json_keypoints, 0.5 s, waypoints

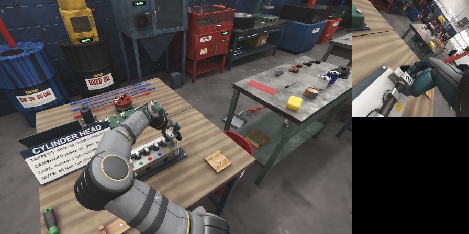R 481 -161 119, 0 -1 -100, 4 -100 1, 31, tips 13 16 105, 20 62 105, 6 57 104. Base. Camera 10 116 696, 64 -41 -65, -54 -84 0
{"arm": {"points": [481.1, -159.4, 238.6, 480.2, -135.2, 118.3, 482.4, -186.2, 118.9], "thumb": [12.8, 16.2, 104.7], "index": [19.9, 62.1, 105.2], "middle": [5.6, 57.5, 103.7]}, "base": [0.0, 0.0, 0.000]}

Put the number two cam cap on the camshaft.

{"arm": {"points": [481.5, -164.1, 236.9, 480.2, -133.2, 116.8, 483.0, -196.1, 117.1], "thumb": [13.0, 16.3, 104.7], "index": [19.9, 62.3, 105.2], "middle": [6.6, 82.1, 105.7]}, "base": [-0.1, -0.2, 0.000]}
